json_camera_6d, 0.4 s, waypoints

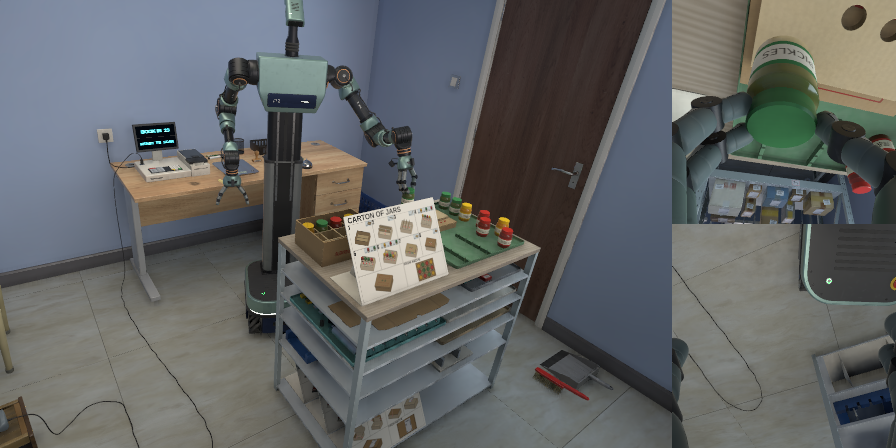R -528 -115 2255, -8 89 45, 95 -7 30, 126, tips 0 -75 146, 12 74 147, -12 74 147. L 320 -153 1928, 18 96 23, 67 -29 69, 39, tips 0 28 145, 12 -28 146, -12 -28 147. Base. Camera 1751, 9 -89 -45
{"right": {"position": [-0.528, -0.115, 2.255], "rotation": [-0.302, -0.449, 0.841, 0.950, -0.068, 0.305], "gripper": 0.126, "thumb": [0.000, -0.075, 0.146], "index": [0.012, 0.074, 0.147], "middle": [-0.012, 0.074, 0.147]}, "left": {"position": [0.320, -0.153, 1.928], "rotation": [-0.722, -0.029, 0.691, 0.668, -0.285, 0.687], "gripper": 0.039, "thumb": [0.000, 0.028, 0.145], "index": [0.012, -0.028, 0.146], "middle": [-0.012, -0.028, 0.147]}, "base": [0.000, 0.000, 0.000]}

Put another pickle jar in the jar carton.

{"right": {"position": [-0.528, -0.114, 2.255], "rotation": [-0.302, -0.448, 0.841, 0.950, -0.068, 0.305], "gripper": 0.126, "thumb": [0.000, -0.075, 0.146], "index": [0.012, 0.074, 0.147], "middle": [-0.012, 0.074, 0.147]}, "left": {"position": [0.203, -0.125, 1.848], "rotation": [-0.543, -0.084, 0.836, 0.833, -0.181, 0.523], "gripper": 0.024, "thumb": [0.000, 0.007, 0.138], "index": [0.012, -0.011, 0.141], "middle": [-0.012, -0.009, 0.141]}, "base": [0.000, 0.000, 0.000]}
